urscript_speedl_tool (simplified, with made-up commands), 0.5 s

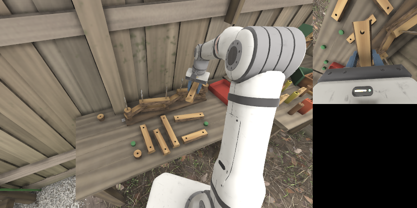R 213 511 570, 1 100 0, -90 1 43, 43. Base. Head 16 48. Camera 713, 0 74 67, 100 0 0

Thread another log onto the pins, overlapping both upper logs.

speedl(in_tool([0.015, 0.147, -0.064, -0.01, -0.01, 0.68]), a=5)
rq_move(184)
set_base([0.000, 0.000, 0.000])
set_head([0.00, 0.00])
